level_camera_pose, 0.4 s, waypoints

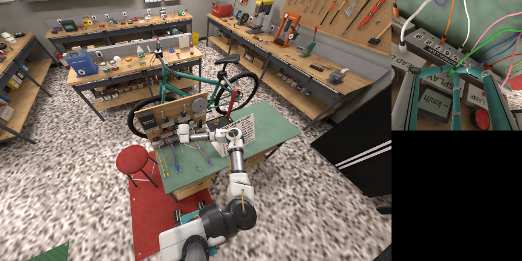R -154 1012 699, -21 87 45, -91 0 -42, 5, tips 0 -19 198, 4 1 199, -4 1 200. Base. Camera 1165, -1 80 59, 100 1 0
R462753425479587545409500458005t500500500i500500500m500500500 B500500500

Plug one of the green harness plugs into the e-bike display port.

R461753427479588543410500457020t500514496i478489489m523488488
